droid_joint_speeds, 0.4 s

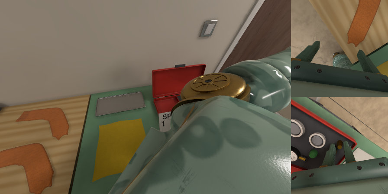R joints 67 136 -124 105 117 -38 50, -37 -614 851, 0 0 -100, -100 -1 0, 22. L joints 67 57 -66 124 98 -110 96, 449 247 946, 26 0 -97, -2 -100 0, 101. Torso joints 325. Base. Head -57 48. Camera 113 -67 1360, 36 -56 -74, -84 -54 0

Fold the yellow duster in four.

[-0.39, -0.06, 0.50, 0.52, -0.32, -0.02, 0.29, 0.80, 0.04, -0.34, -0.20, 0.10, -0.02, -0.17, 0.27, 0.15, -0.002, 0.000, 0.000, 0.000, 0.00, 0.00]
